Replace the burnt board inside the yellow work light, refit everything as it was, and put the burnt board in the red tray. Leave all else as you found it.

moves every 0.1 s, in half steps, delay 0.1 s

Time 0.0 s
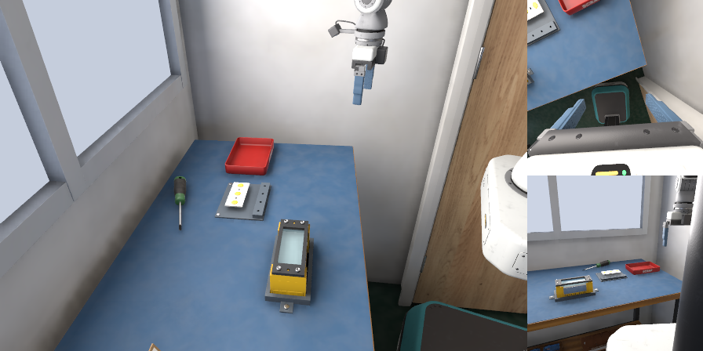C532 R561586482499600500542500591110e625480434

hold
R497500495500504500500
R492502487500512500500
R479508464500530500500
R463518437500554500460
R453528417500572500460
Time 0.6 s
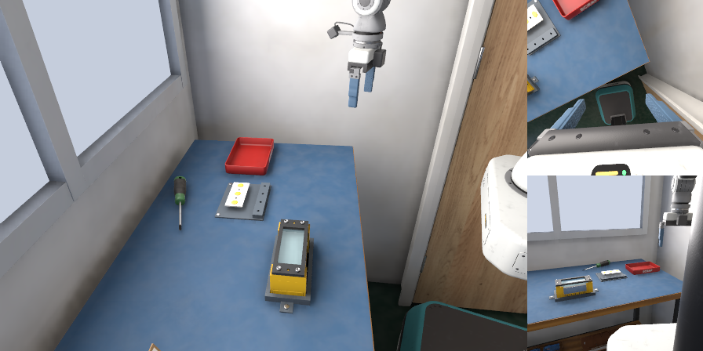C532 R557588475499600500560500580101e623480433

R446538406500580500460
R445544404500582500460
R445548404500584500460
R445548404500586500460
R443548404500586502460
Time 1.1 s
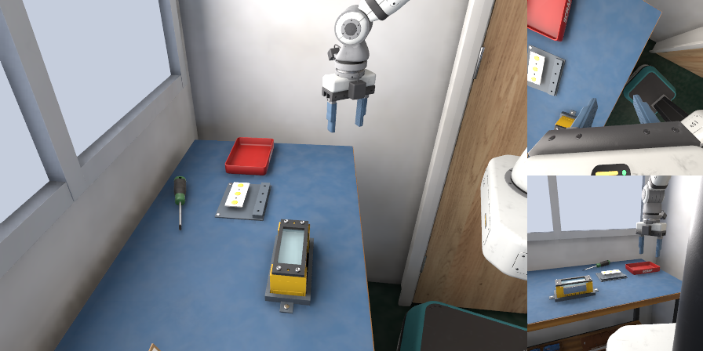C532 R543599451500600501598500521056e612483428

R443550404500584502460
R443550404500584502468
R445548404500584500500
R445544404500584500500
R443540404500584502500
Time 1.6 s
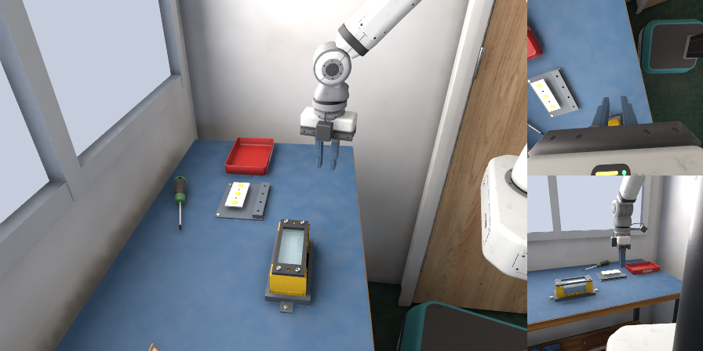C532 R529611427501600501587500450015e597491421

R443534404500586502500
R446526408500582502500
R451518417500574502500
R462512437500556502500
R478506462500536502500
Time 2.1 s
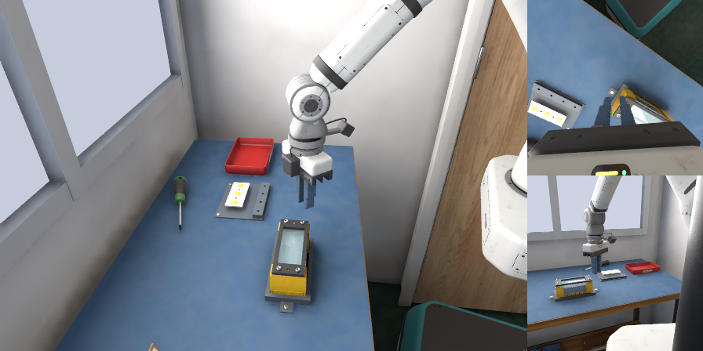C532 R516617405500600500539500408015e586498411

R491502482500518502500
R497498493
hold
hold
hold
hold
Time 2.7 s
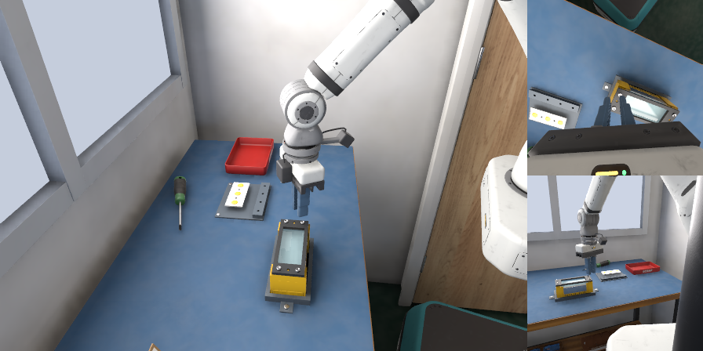C532 R515618403500600500531500405015e585499410

hold
R506506491500498498500
R509514483500496498500
R506524485
R503528494
R502522500
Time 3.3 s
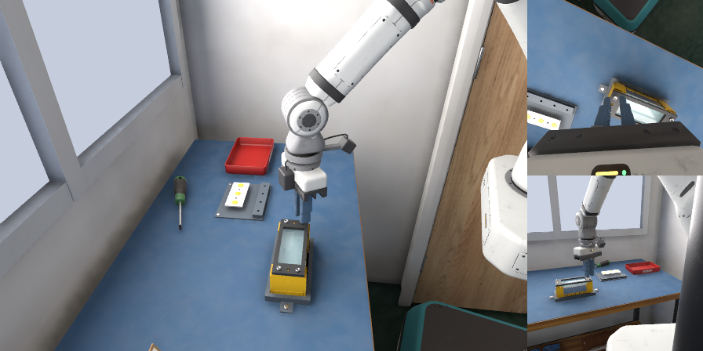C532 R516622400500600500533500406015e583501408

R500512500
hold
hold
R500500500500500500485
hold
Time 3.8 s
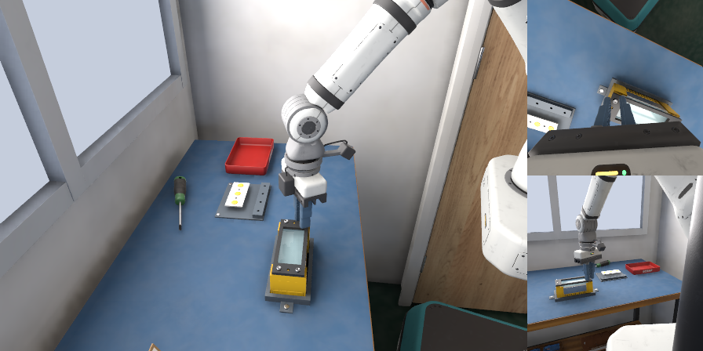C532 R516623400500600500533500406013e583501408

hold
hold
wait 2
R502500500498450500500
R502500500498400500500
R502500500498372500500
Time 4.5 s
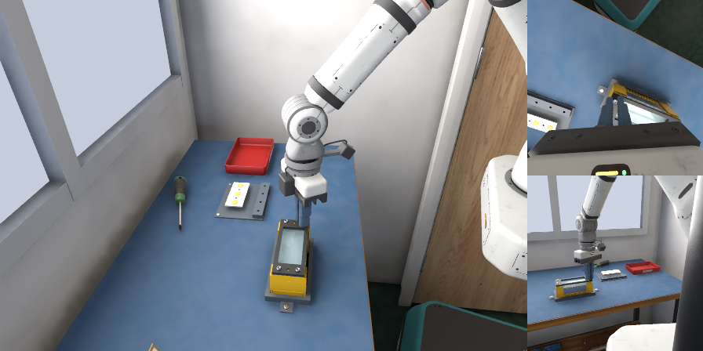C532 R516623400500600500552500415008e583501408

R500500500500370500500
R500500500500370500500
R500500500498372500500
R500500500498372498500
R500500500500372500500
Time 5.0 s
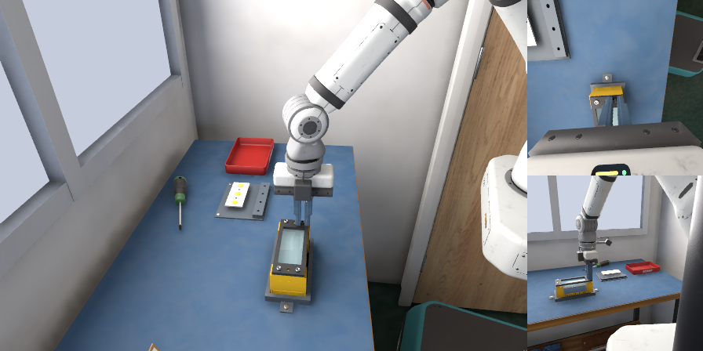C532 R516623400500600500600500510008e583501408

R500500500500370500500
R500500500498370500500
R500500500498370498500
R500500500500372500500
R500500500500372500500
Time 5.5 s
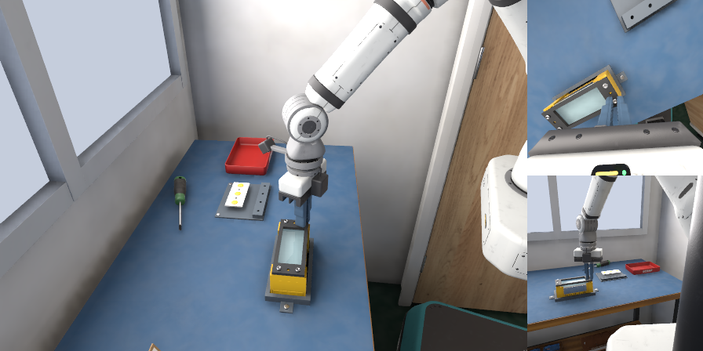C532 R516623400501600500534500594007e583501408

R500500500498370500500
R500500500498370500500
R500500500498372500500
R500500500500372500500
R500500500500370500500
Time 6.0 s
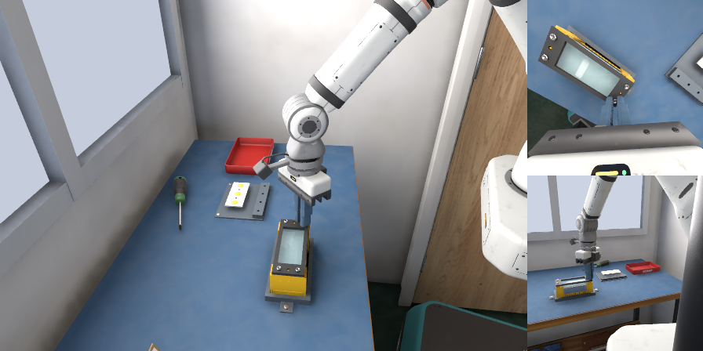C532 R516623401500600500430500572007e583501408

R500500500498370500500
R500500500498370500500
R500500500498372500500
R500500500500372500500
R500500500500372500500
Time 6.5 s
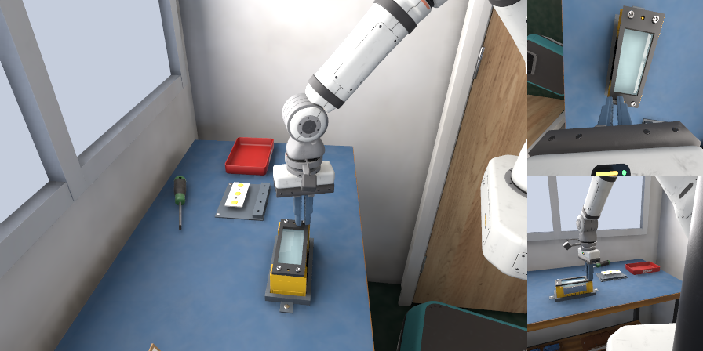C532 R516623401500600500405500468007e583501409

R500500500500370500500
R500500500498370500500
R500500500498386500510
R500500500500470500508
R500500500502564500500
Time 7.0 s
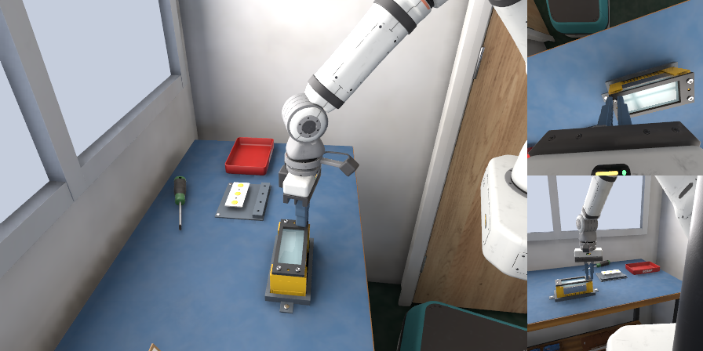C532 R516623401500600500479500402010e583501408

R500500500500618500500
R500498500500628500500
R502498500500628500500
R500500500502630500500
R500500500502630500500
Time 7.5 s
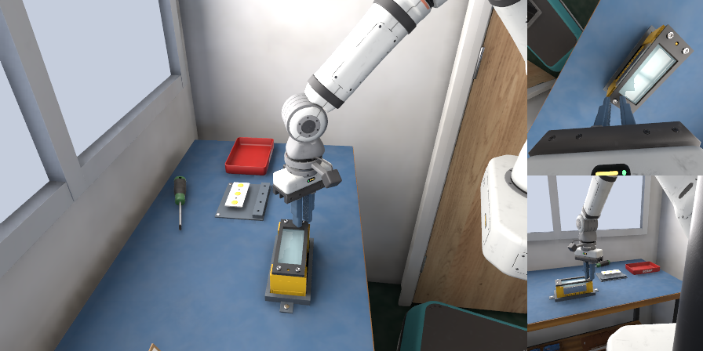C532 R516623401500600500406500465015e583501409

R500500500502630500500
R502500500502628500500
R502500500500628500500
R500500500500628500500
R500500500502630500500
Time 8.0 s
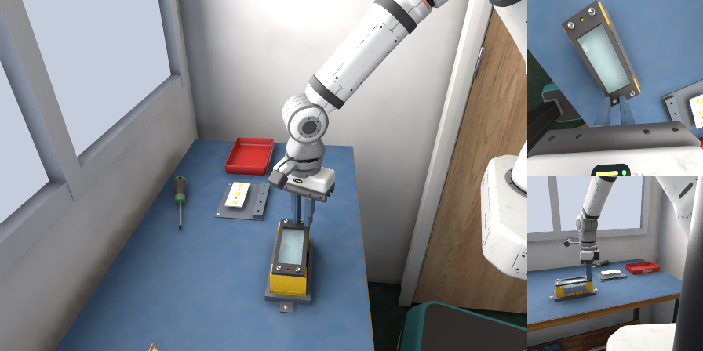C532 R516623401500600500428500569015e583501409

R500500498502630500500
R500500498502630500500
R500500500500628500500
R500500500500628500500
R500500500502630500500
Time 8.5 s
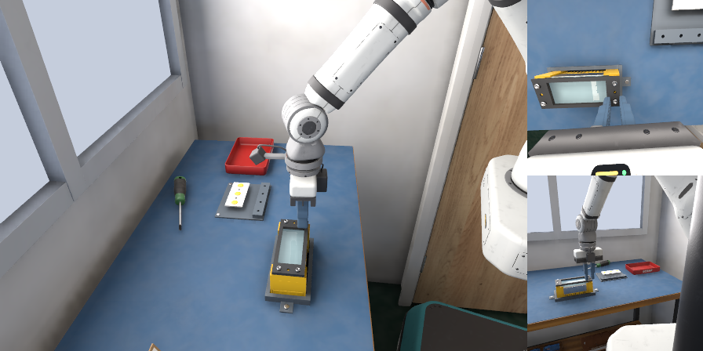C532 R516623400500600500531500595015e583501408

R500498500502630500500
R500500500502628502500
R500500500502628502500
R502500500500630500500
R500498500500622500500
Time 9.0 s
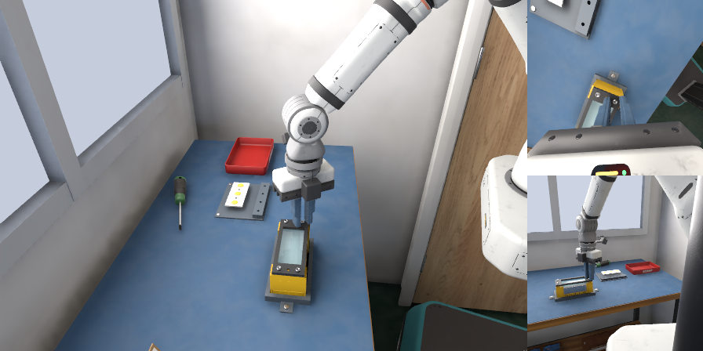C532 R516623400500600500599500513015e583501408

R500500500500580500500
R500500500
hold
hold
R500498500500450500485
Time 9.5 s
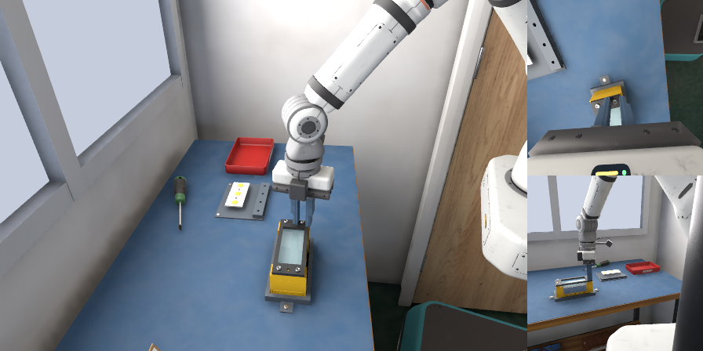C532 R516623400500600500595500467015e583501408

R500498500500400500500
R500498500500374500500
R500500500498372500500
R500500500498370500500
R500500500498370500500
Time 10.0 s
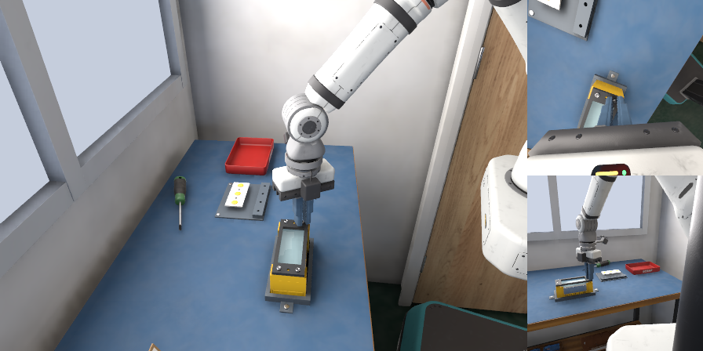C532 R516623401500600500585500552008e583501408

R500500500500372500500
R500500500500372500500
R500500500500370500500
R500500500500370500500
R500500500500370498500
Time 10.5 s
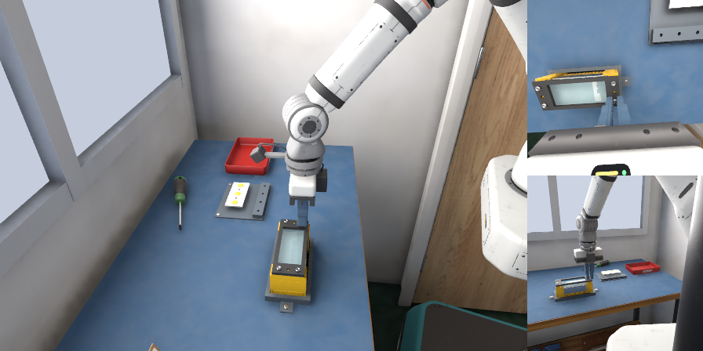C532 R516623401500600500490500599007e583501408

R500500500500372498500
R500500500498372500500
R500500500498370500500
R500500500498370500500
R500500500500372500500
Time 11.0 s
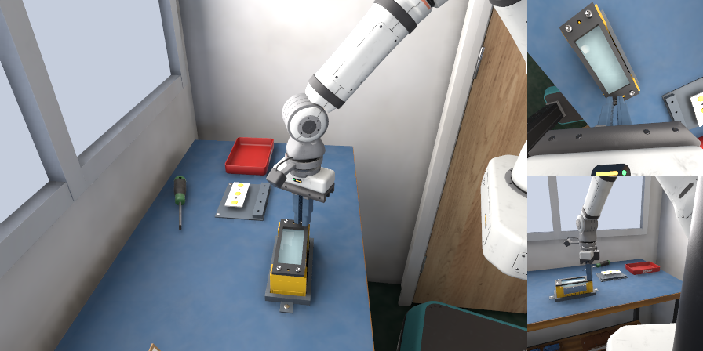C532 R516623400500600500406500534007e583501408

R500500500500372500500
R500500500500370500500
R500500500498370500500
R500500500498370500500
R500500500498372500500
